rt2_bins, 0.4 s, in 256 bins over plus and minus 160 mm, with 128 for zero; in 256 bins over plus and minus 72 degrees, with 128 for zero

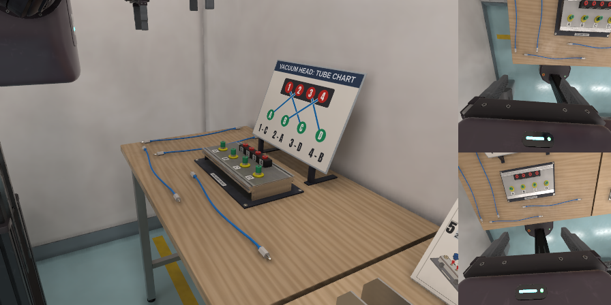R 444 39 523, 0 0 -100, 0 -100 0, 110. L 348 377 470, 0 0 -100, 0 -100 0, 110. Base. Camera 141 -812 478, 38 85 -37, 91 -41 0

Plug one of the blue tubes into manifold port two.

0 128 131 128 128 128 128 0 128 131 127 128 128 128 0 153 187 133
